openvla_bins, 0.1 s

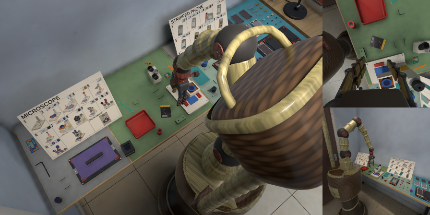R 86 -58 1311, -2 45 89, -39 -82 41, 69. Base. Camera 2092, 3 -46 -89

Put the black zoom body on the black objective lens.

114 141 123 128 127 126 138 128 128 128
